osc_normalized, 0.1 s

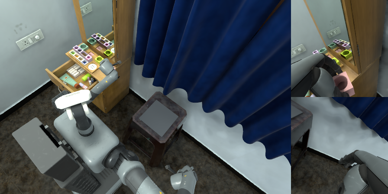R 338 -469 132, 0 0 -100, 97 -25 0, 96, tips 17 -13 122, 29 106 123, 6 107 125, -18 107 121. L 496 365 266, 33 -5 -94, -23 -97 -3, 42, tips 17 -16 124, 26 -74 125, 6 -74 125, -13 -42 56. Base. Camera -47 -330 1365, 43 28 -86, 68 -72 11

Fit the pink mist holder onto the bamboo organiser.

[0.000, 0.000, 0.000, 0.000, 0.000, 0.000, -1.00, 0.000, 0.000, 0.000, 0.000, 0.000, 0.000, 0.000, 0.000, 0.000, 0.000, 0.000, 0.000, 0.003, 0.143, 0.010, 0.010, 0.005, 0.023, 0.44, 0.000, 0.000, 0.000, 0.000, 0.000, 0.000, 0.000, 0.000, 0.000, 0.000, 0.000, 0.000, 0.000, 0.000, 0.000]
